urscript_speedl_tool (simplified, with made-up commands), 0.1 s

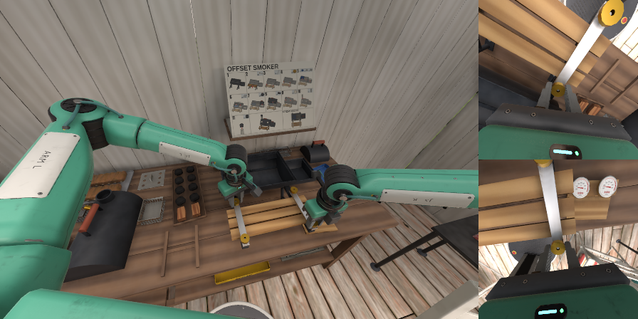R 252 515 264, 0 100 1, 97 0 26, 27. L -13 514 348, 0 100 0, -84 0 -54, 26. Base. Head 6 41. Camera 677, 0 66 75, 100 0 0

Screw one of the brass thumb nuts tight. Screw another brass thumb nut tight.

right: speedl(in_tool([-0.002, 0.006, 0.000, -0.01, 0.01, 2.13]), a=5)
right: rq_move(255)
left: speedl(in_tool([0.002, 0.005, 0.001, 0.00, 0.00, 2.07]), a=5)
left: rq_move(255)
set_base([0.000, 0.000, 0.00])
set_head([0.00, 0.00])
